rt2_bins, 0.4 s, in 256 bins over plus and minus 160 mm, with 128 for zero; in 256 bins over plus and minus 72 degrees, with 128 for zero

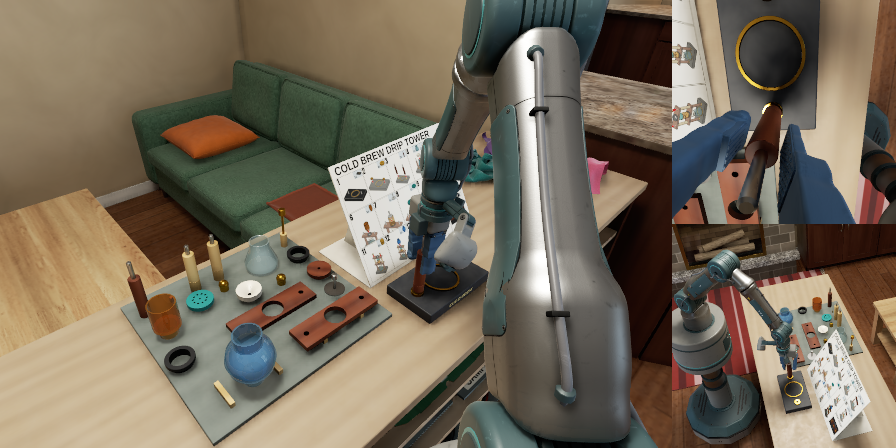R 507 -283 121, 1 1 -100, -100 10 0, 34. Base. Camera -33 223 713, 73 -39 -56, -47 -88 0

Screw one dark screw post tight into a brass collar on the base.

0 133 122 128 128 127 201 160 128 128 128
